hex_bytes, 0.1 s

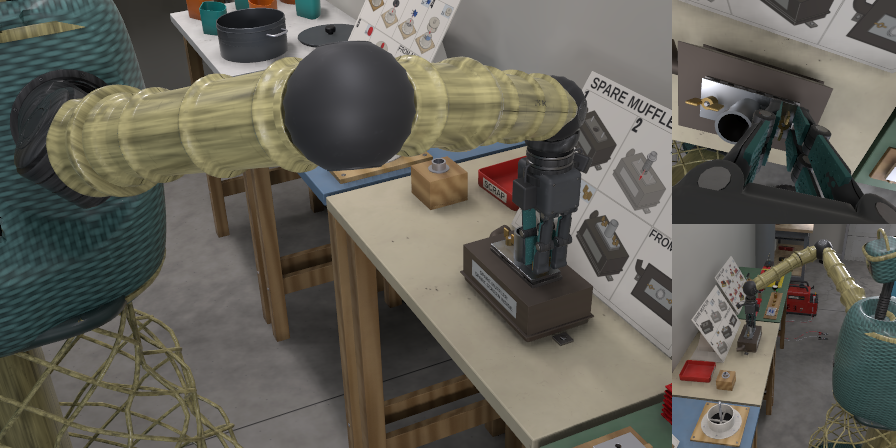R 255 697 1064, 0 100 0, 37 0 -93, 17. Base. Camera 812, -4 50 86, 100 7 0

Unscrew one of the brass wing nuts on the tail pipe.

8008197968017FEA8BD91800800800
